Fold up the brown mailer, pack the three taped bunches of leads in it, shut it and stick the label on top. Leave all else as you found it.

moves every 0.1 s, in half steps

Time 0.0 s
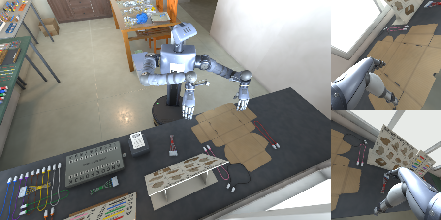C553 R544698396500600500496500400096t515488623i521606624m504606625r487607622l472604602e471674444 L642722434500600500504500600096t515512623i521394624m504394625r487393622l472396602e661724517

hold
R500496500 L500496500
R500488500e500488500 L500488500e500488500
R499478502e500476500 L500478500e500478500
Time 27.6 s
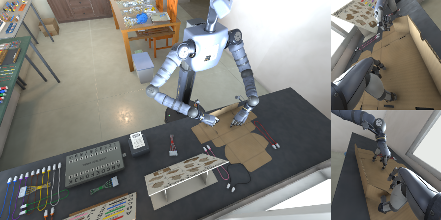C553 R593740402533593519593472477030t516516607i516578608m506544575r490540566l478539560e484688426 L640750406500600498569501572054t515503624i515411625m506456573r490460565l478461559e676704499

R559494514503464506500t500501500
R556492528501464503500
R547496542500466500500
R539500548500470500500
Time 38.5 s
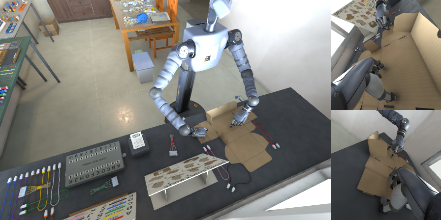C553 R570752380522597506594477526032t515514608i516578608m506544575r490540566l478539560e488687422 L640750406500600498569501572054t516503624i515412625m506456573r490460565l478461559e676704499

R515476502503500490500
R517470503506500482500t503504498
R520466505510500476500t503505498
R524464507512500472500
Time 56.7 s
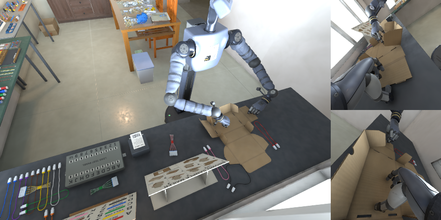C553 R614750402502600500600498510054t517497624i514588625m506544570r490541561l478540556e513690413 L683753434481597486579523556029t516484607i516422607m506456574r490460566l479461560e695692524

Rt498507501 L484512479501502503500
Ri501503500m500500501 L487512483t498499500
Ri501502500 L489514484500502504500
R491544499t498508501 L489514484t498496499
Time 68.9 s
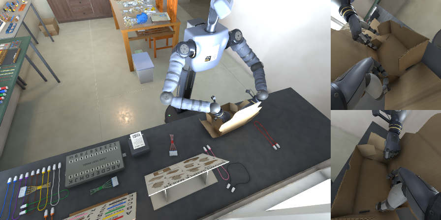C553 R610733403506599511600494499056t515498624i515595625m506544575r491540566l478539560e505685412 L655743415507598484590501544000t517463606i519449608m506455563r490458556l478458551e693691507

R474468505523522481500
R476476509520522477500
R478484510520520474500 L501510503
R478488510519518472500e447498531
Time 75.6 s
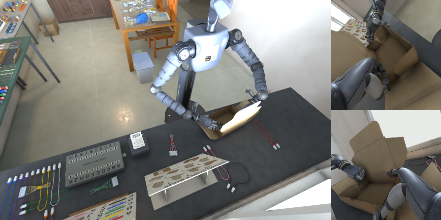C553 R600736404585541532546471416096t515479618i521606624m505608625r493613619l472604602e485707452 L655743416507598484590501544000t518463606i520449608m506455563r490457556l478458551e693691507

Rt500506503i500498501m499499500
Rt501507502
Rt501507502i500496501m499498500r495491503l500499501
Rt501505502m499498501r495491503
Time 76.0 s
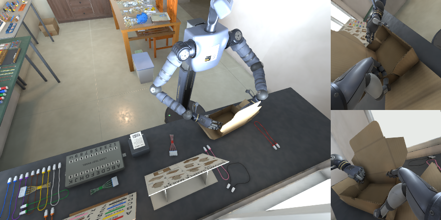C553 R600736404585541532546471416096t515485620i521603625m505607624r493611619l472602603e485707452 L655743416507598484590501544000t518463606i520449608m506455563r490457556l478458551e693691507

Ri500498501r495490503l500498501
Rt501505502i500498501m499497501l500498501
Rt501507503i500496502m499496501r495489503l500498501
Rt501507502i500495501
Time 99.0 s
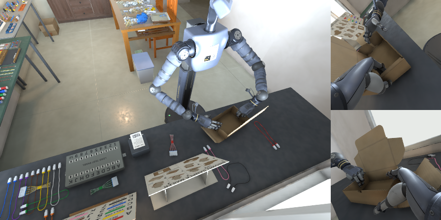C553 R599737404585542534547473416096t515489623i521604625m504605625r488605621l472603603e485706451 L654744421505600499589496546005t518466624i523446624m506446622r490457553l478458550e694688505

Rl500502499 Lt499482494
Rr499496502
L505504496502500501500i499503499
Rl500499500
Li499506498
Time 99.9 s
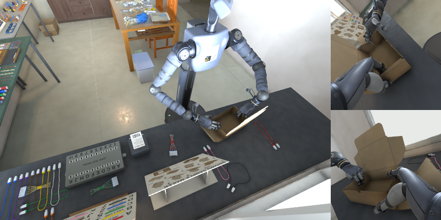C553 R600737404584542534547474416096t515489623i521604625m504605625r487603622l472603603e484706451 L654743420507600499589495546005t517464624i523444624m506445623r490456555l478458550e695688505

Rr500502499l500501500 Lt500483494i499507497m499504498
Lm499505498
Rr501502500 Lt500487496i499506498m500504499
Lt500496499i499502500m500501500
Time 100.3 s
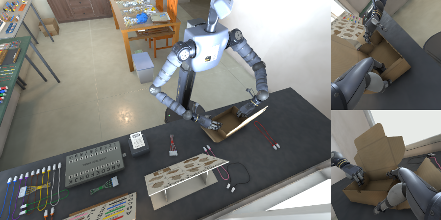C553 R600737404584542534547474415096t515489623i521604625m504605625r487605622l472602604e484706451 L654743420507600499589495546005t518464624i524444625m506445623r490457555l478458550e695688505

Lt500501500i500499500m501499500r500500501
Lt500502500i500498500m500498500r500499500
Lt500503500i500497500m500496500r500499500
Lt500504500i500496500m500495500r500500499
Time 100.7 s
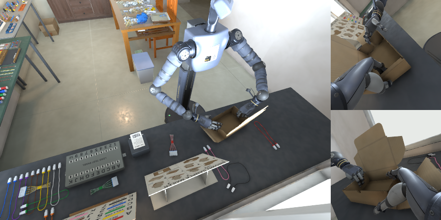C553 R600737404584542534547474415096t515489623i521604625m504605625r488605622l472602604e484706451 L654743420506600499589495546011t517467624i523441625m506441623r490456555l478458550e695688505

Lt499506500i500492500m500492501r500501502l500500503
Lt498506500m500493501r500502504l500501504
Lm500495501r500502506l501503506
Lr500504508l501501503
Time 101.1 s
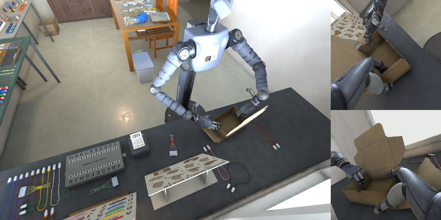C553 R600737404584542534547474415096t515489623i521604625m504605625r488606622l472602604e484706451 L654743420506600499589495546025t516473624i523434625m506434625r490458559l478460555e695688505

Lr499502509l501502504
Li500499500r499501509
Lr499499508l501501503
Lr500500508
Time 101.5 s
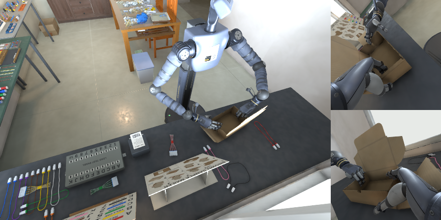C553 R600737404584542534547474416096t515489623i521604625m504605625r488606622l472602604e485706451 L654742420506600498589495546026t516474624i523433625m506433625r490461564l479461559e695687505

Lm500499500r500499508
Rr499499500 L501508503r500498508
L501492510503494506500
Rt500496498i500505497m500505498r499504498l500504498 L496476514505486512500
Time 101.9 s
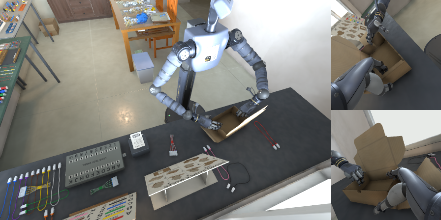C553 R600737404584542534547474416096t515489623i521604625m504605625r487605622l472602604e485706451 L654740421504600499587497549026t516474624i523432625m506432625r490460571l479461559e695687506

Rr500506498 L470468499505482512500r500499504
Rr500506497l500504498 L439470478502484508500r500500499
Rm500501500r500504498l500503498 L419494464501486503500r500500497
R500500500498498499500t500496498i500506496m500502498r500505497l500504497 L420526462500488500500t499499500m500500501
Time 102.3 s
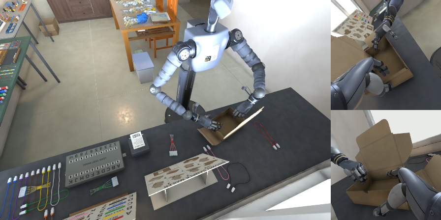C553 R600737404584542534547474416096t515485622i521605624m504610624r487612619l472606601e484706451 L641737417499600500581501559027t516475624i523432625m506432625r490459570l479461559e693689503

R503490502488492493500t500494497i500510495m500505497r500505497l500504497 L447564476500492500500r500500498
R509478505480484486500t500495497r500503498l500504497 L479588492r500500498
R513472505475478483500i501508496 L496586502t500498500r500500498
R512464503474478485500t501499499i501507496 L501574503t501495500r500502500
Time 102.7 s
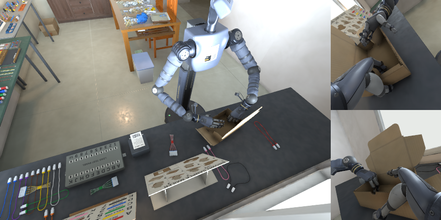C553 R601732405584539538553457427096t515480618i521611622m504615621r487616616l473608600e489710454 L636750414499600498580501560031t514480625i523434624m506434625r490458566l478460555e686695499

R505442491479484497500t500499500l499503497 L502570504t501493499i500500501
R499420478484488511500e459446432 L508578510t501490498i500497501m500499500
R494426466486486520500e451424409 L508580510t501485497i500498501m500501500r500501498l501501503
R507532492505504496500i500504497e514520524 L505508491502500501500t501484498i500498501r500500497l501500500
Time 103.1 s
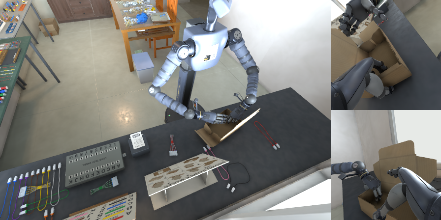C553 R600718403577549540562452439096t515479619i521613621m504615621r487616616l473608599e484701442 L635750413501600497580501560031t514482625i524436623m506436624r490459565l478460554e685696498

R512562503513510486500i500504497 Ll501499499
Lr500500497
Lr500500497l500499498
hold
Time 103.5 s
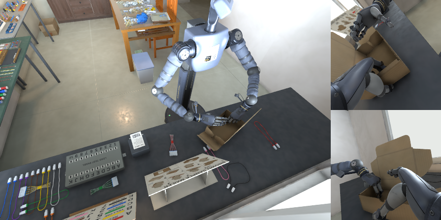C553 R601726404582542539557452433096t515479619i521613621m504615621r487616616l473608600e489708450 L635750412500600497580502560028t516479625i523434624m506436624r489457562l478459553e685695498

Lr500500497l500500498
hold
Lt500490498i500499501m500499500r500500497l501500500
hold
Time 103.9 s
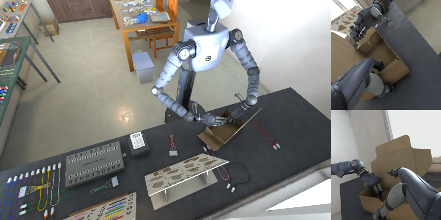C553 R602726404582542539557452433096t515479619i521613621m504615621r487616616l473608600e489708450 L635750412499600498580502560029t516479625i523434624m506436624r489457560l478459552e685695498

Lt500491498r500501498l501501501
Lr500501499
Lr500501500l500501501
Lt500489498
Li500499500m500501500r500501499
Lt500488498l500500499
Lr500500498
Li500500501l500499499
L503508502t500487498r500500498
Ll501499499
hold
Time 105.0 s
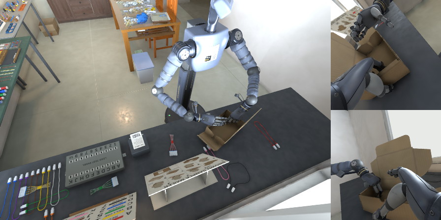C553 R602726404582542539557452433096t515479619i521613621m504615621r487616616l473608600e489708450 L635750412499600498580502560028t516479625i523435624m506437624r489457559l478458552e685695498

Lt500489498
Lt500490498i500499500m500499500
Lt500491498r500501499l500501501
Li500498501r501501500
Lt500490498i500499500l500501502
Lt500486498i500501501m500502500l501500500
Li500501500r500501498
Lt500485497r500500498l500499498
Lt500486497
Lt500489498i500500501m500499500
Lt500490498
Lt500491498i500499500m500498500r500501499l501501500
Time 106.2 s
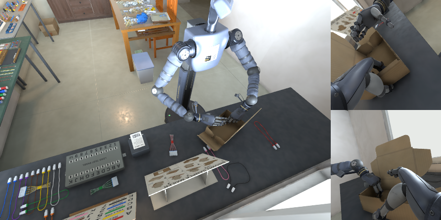C553 R602726404582542539557452433096t515479619i521613621m504615621r487616616l473608600e489708450 L635750412499600498580502560029t516479625i523435624m506436624r490456558l478458552e685695498

Li500498500r500502500l501501501
Lt500491499l501501502
Lt500489498i500500501m500501500r500501501
Lt500485497i500502500m500502499r500501499l500500501
Lr500500498l500499499
Lt500486497i500501500m500501500l500499498
hold
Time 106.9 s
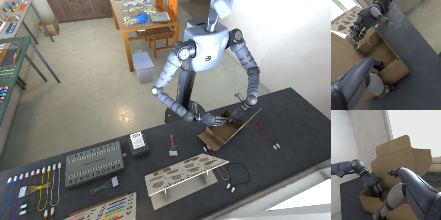C553 R602726404582542539557452433096t515479619i521613621m504615621r487616616l473608600e489708450 L635750412499600498580502560028t516479625i523434624m506437624r490456558l478458552e685695498

hold
Lt500487498r500500498l500500499
Lt500488498m500499500
hold
Lt500488498i500500501
Lr500501499
hold
Lt500489498
Ll501501501
Lt500490498i500499500m500499500r500501500
hold
Ll500500501
Lt500488498m500501500
Lt500486498i500501501m500502500r500501499
Lt500485497i500502500l500500499
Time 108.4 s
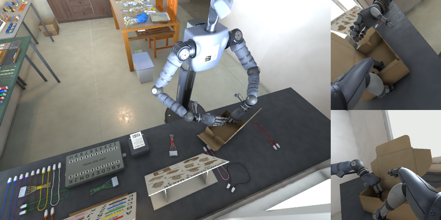C553 R602726404582542539557452433096t515479619i521613621m504615621r487616616l473608600e489708450 L635750412499600497580502560028t516479625i523434624m506437624r490457558l478459553e685695498

Lt500486497i500501500r500500498
Lt500487497
Lt500489498i500500501m500499500
hold
Lr500501499
Lt500489498i500499500m500499500
Lt500490498r500501500l501500500
Ll501500501
Lt500489498
Lt500487498i500501501m500501500
Lt500485497i500502500r500501499l500500499
Lm500502500r500500498
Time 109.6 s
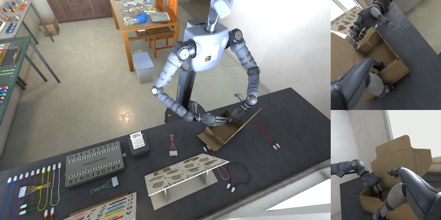C553 R602726404582542539557452433096t515479619i521613621m504615621r487616616l473608600e489708450 L635750412499600497580502560028t516479625i523435624m506437624r490456558l478459552e685695498

Lt500487498i500501500m500501500
Lt500488498
Li500500501m500499500
Lt500489498m500498500r500501499
Lt500490498i500499500
Lr500501500l500500501
hold
Lt500488498i500500501m500501500
Lt500485497i500502500m500502499l501500500
Lr500501499l501500499
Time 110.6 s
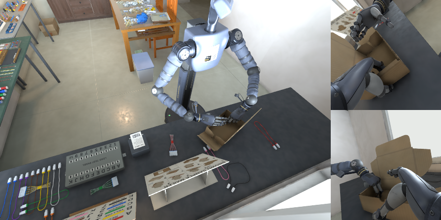C553 R602726404582542539557452433096t515479619i521613621m504615621r487616616l473608600e489708450 L635750412499600497580502560028t516479625i523434624m506437623r490457558l479459552e685695498

Lm500501500r500500498
Li500501500l500500499
Lt500486497
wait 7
Lt500487498
hold
hold
Lt500488498
Li500500501m500499501
hold
Lt500489498m500499500r500501499
Lt500490498
Lt500491498i500499500m500499500r500501500l500500501
Lr500502501
Lt500490498l501501501
Lt500488498i500500501m500501500r500501500
Lt500485497i500501500m500502499r500500499l501500499
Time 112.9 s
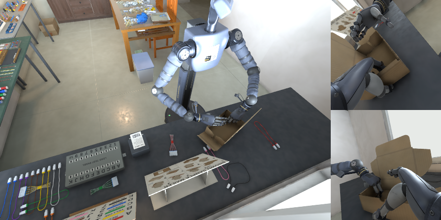C553 R602726404582542539557452433096t515479619i521613621m504615621r487616616l473608600e489708450 L635750412499600497580502560028t516479625i523435624m506437624r490457558l479459553e685695498

Li500502500l500499499
Li500501500
R489474496499498502500 Lt500487498m500499500
R471438490 L502506501t500493499i500497501m500495501r500502503l500500502
R464434482495490509500 L500504500t499498500i501495501m500491502r500503507l500501504
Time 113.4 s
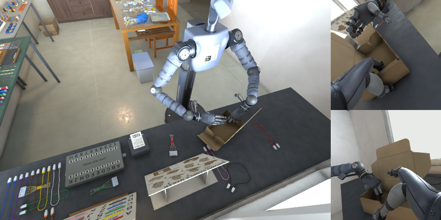C553 R599720403581542540557452434096t515479619i521613621m504615621r487616616l473608600e485704448 L635750412499600498580502560029t516479625i523434624m506436624r490457558l478458552e685695498

R471456478491480516500 L500500500t499499500i501494502r500502505l501502506
R478474473487476518500 L502488497500498500500i501493502r500501504l501502505
R483486474487474518500 L506472494503494499500t500495499i500498501m500501500r500502504l501502504
R485490478486474520500 L509458493503492499500t500496500i500506500m500510500r500501503
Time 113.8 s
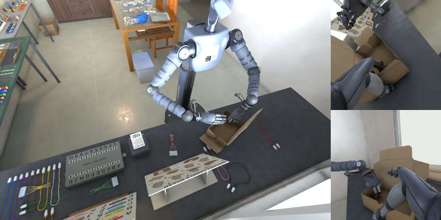C553 R593714399568555548573455448096t515479619i521613621m504615621r487616616l473608600e481695436 L636747411500600499579501562036t515480625i524428626m506429625r490459565l479461559e686695497

R484490479486474520500 L509454493502492501500i500508499m500510500l500500501
R484492479488476521500 L510466499502494501500t499498500i500507500m500505500
R485492478488476521500e518468453 L510482503t499495499i500502499
R487492479486474520500e522470455 L510494506t500484496i499506498m500504497r500500498l500500498
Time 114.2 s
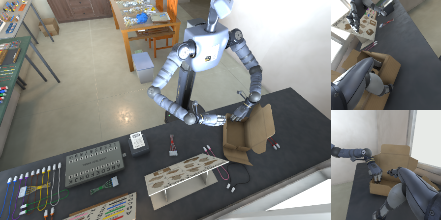C553 R589712394550569553587463467096t515479619i521613621m504615621r487616616l473608600e485688426 L637740411500600500576500565025t515477625i524437626m506438625r490460567l478461560e688692497

R487490479486474520500 L509498508t502475492i498511496m499511495r500500497l501500497
R486492480486474520500 L509500508t502477493i498511497
R486492480486474520500 L508498507t501478492i498515495m499509497r500500497l501499497
R486492480486474520500 L504500505i498516494r500500497
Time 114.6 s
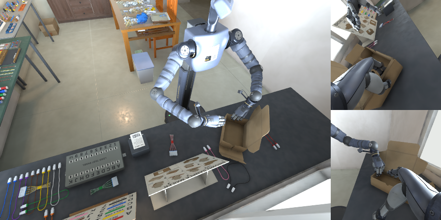C553 R585711390528580553596474488096t515479619i521613621m504615621r487616616l473608600e491683418 L639740412500600500576500565006t516464622i523439625m506447621r490460563l479461557e689692499

R489492480486476520500 L502502504t501481493i498517494m500508497l501500498
R492494486491482516500 L502506501i498515495m500509496r500500497l500500498
R496496495 L500506500t503479492i498515495m500510496l500500498
Lt503478492m499510496r500499497l500500498
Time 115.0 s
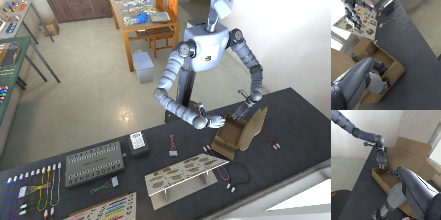C553 R583710387513585550599484502096t515479619i521613621m504615621r487616616l473608600e496680413 L640740412500600500576500565005t515465623i524442625m506447622r490460560l479460554e689692499

L499510502r500499497l500499498
hold
hold
Lt503477491m500509495r500499499l500499499
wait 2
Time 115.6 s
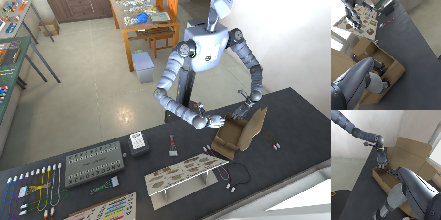C553 R583710387513585550599484502096t515479619i521613621m504615621r487616616l473608600e496680413 L640740412500600500576500565005t515465623i524443625m505448622r490458556l478458551e689692499

Lr500499499
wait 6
Lm500510494
hold
hold
R501500498
hold
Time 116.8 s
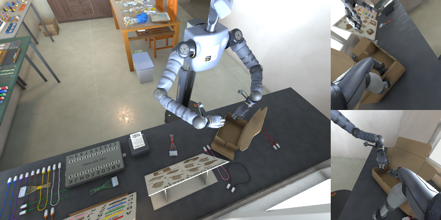C553 R583710387513585550599484502096t515479619i521613621m504615621r487616616l473608600e496680413 L640740412500600499576500565005t516465623i524443625m507448622r490457556l478458551e689692499

hold
hold
hold
hold
hold
Lm498511493
hold
hold
L501510503
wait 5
Lt503478492m499512493
hold
hold
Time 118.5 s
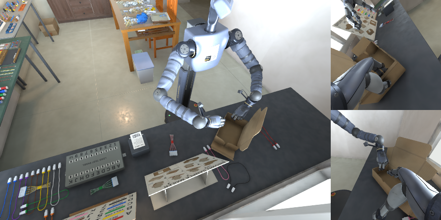C553 R583710387513585550599484502096t515479619i521613621m504615621r487616616l473608600e496680413 L639740412500600500576500565004t515466623i524443625m503449621r490457556l478458551e689692499

hold
R488498505488500500500
R475496511479498500500
R470494512477496500500 L503508506500504500500
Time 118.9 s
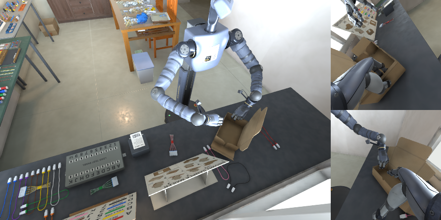C553 R579710388513590542599484504096t515479619i521613621m504615621r487616616l473608600e491679414 L639740412500600500576500565004t515466623i524443625m503449621r490457556l478458551e689692499

R471496511476496502500 L508508510500508500500
R471498506476496502500 L511508513500514500500
R471500502477496500500 L512506514501516498500
R474504496479496500500 L514506515503518499500
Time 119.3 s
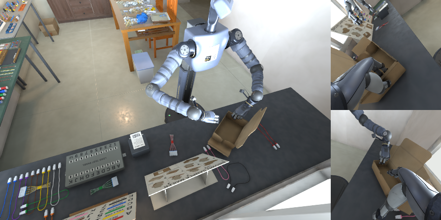C553 R573710388511596526599486509096t515479619i521613621m504615621r487616616l473608600e483675418 L641740414500600499582500557004t515465623i524443625m503449622r490457556l478458551e690691500

R477508491481496501500 L514506515502518501500m502512492
R478510487483496502500 L514506515500520500500
R480510486484496500500 L515506518500520500500
R480512483484496500500 L516506521503520499500
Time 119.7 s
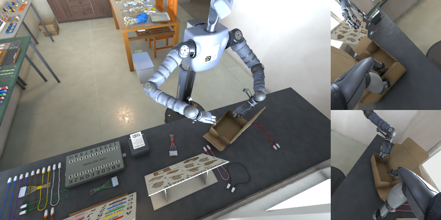C553 R568712385511599514598488514096t515479619i521613621m504615621r487616616l473608600e479673420 L644740418500600499589500545004t515466623i524444624m505449622r490457556l478458551e691690500

R479516481484494500500 L516506521503522499500
R478516478483494502500 L515506518500522500500
R480514479484496500500 L515506518500522500500
R488508488490498501500 L515506518502520501500
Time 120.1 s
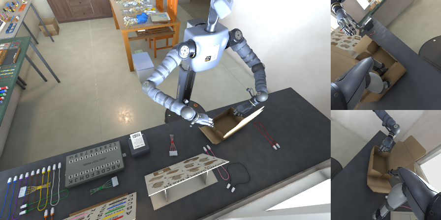C553 R564715381510599503598489519096t515479619i521613621m504615621r487616616l473608600e476672422 L647740421500600499595500530004t515466623i524444624m505449622r490457556l478458551e692689501

L515506518502520501500
L513506517500518500500
L512506514501516498500
L511506513503514499500
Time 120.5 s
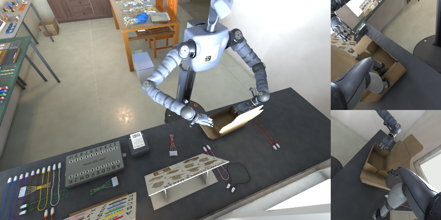C553 R564715380509600502598490519096t515479619i521613621m504615621r487616616l473608600e476672422 L649740424500600500598500518004t515466623i524444624m505449622r490457556l478458551e693688501

L509506512502512501500
hold
hold
L502506504501502498500
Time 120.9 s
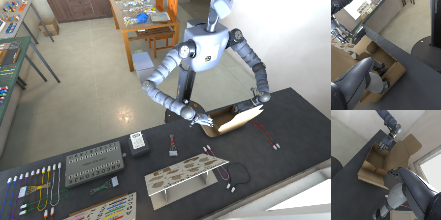C553 R564715380510600502598490519096t515479619i521613621m504615621r487616616l473608600e476672422 L650740425499600500599501515004t515466623i524444624m505449622r490457556l478458551e693688501

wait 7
Lt502479492m500513491
L500500500500500500500
hold
hold
hold
Lt502485495i498509497m500510494
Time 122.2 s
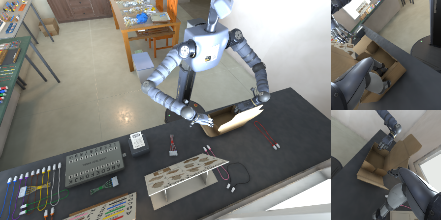C553 R564715380510600502598490519096t515479619i521613621m504615621r487616616l473608600e476672422 L650740425500600500599500514004t515466623i524444624m505449621r490457556l478458551e693688501

Lt500495499i499503499m500503498
Lt500501500i500499500m500499500
Lt500502500i500498500m501498500
Lt500503500i500497500m500497500
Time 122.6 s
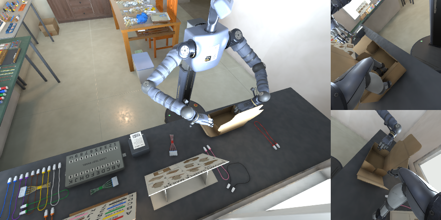C553 R564715380510600502598490519096t515479619i521613621m504615621r487616616l473608600e476672422 L650740425500600500599500514008t515468624i524442625m504447622r490457556l478458551e693688501

Lt500504500i500495500m500495501r500500501
Lt500506500i500492500m501489502r500503503l500501501
Lt500504500m502489502r500502506l501502505
Lt500502501m502492502r500501504l500501504
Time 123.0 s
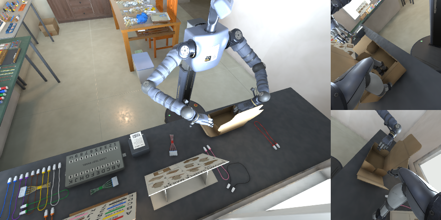C553 R564715380509600502598490519096t515479619i521613621m504615621r487616616l473608600e476672422 L650740425500600500599500514023t515473624i524434625m505437624r490460559l478460553e693688501

Lm501496502r500500503l500501503
Lr500500502l501502503
Lm500499500
Lr500500502l501501502
Li500499501r500500502l500500501
L502490501500498500500r500500502
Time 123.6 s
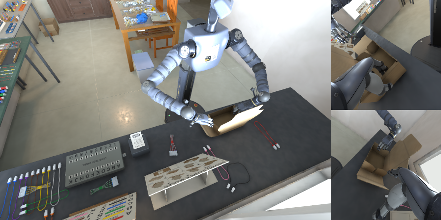C553 R564715380509600502598490519096t515479619i521613621m504615621r487616616l473608600e476672422 L650740425500600500599500514026t515474625i524433625m506433625r490460564l479462558e693688501

L504456498500486500500r500500502l500499501
L498428492500474500500
L465442480500468500500l500499501
L433476468502466501500
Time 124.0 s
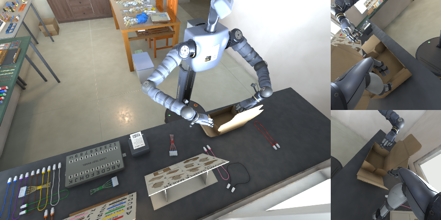C553 R564715381509600502598490519096t515479619i521613621m504615621r487616616l473608600e476672422 L648729423500600500596500529026t515474625i524432626m506433625r490460566l479461559e695685501

L418512461502468501500
L426538464500474500500
L454570480498484499500
L482590494
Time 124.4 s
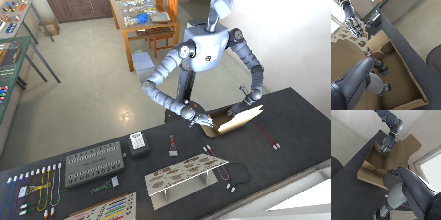C553 R563715380510600502598490519096t515479619i521613621m504615621r487616616l473608600e476672422 L633737416500600501588499547026t515474625i524432626m506433625r490460566l479461559e688691496

L499584502
L502564501
L500548500
L500536500
